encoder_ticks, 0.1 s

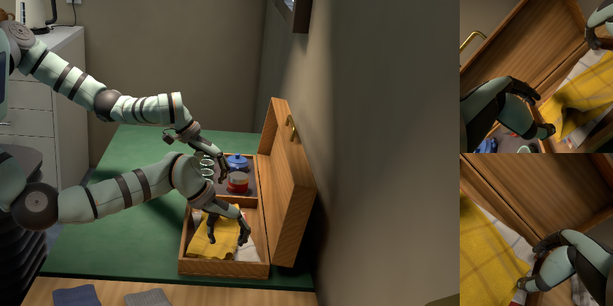R joints 54 24 -27 68 41 -77 54, 675 -166 846, 8 0 -100, 100 0 8, 49, tips 13 9 105, 18 70 105, 4 70 105. L joints 62 15 -36 77 47 -96 79, 626 18 904, 4 -7 -100, -100 0 -4, 46, tips 13 -10 104, 18 -68 105, 3 -68 105. Torso joints 238. Base. Camera 630 -1145 1483, 3 92 -40, 100 0 8
2667,2319,1737,2826,2514,1175,2666,49,13,9,105,18,70,105,4,70,105,2757,2218,1638,2920,2585,955,2947,46,13,-10,104,18,-68,105,3,-68,105,238,0,0,2048

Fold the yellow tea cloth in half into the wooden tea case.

2667,2319,1736,2824,2509,1182,2665,49,13,8,105,17,71,105,4,70,105,2757,2218,1638,2921,2585,955,2947,46,13,-10,104,18,-69,105,3,-68,105,238,0,0,2048
